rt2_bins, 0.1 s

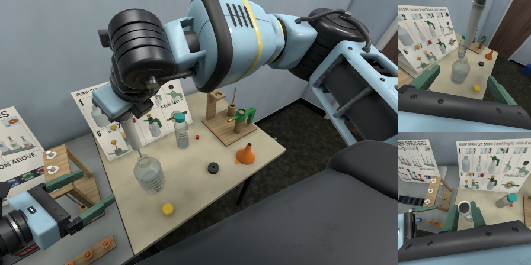R 490 3 1129, 54 30 -79, 49 -87 1, 28. L 411 123 1001, 50 -76 -41, -83 -56 1, 110. Base. Head -24 47. Camera 145 -33 1386, 62 -28 -74, -41 -91 0

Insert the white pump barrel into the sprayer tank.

0 128 128 128 128 128 128 201 128 128 128 128 128 128 0 128 128 128 128 128
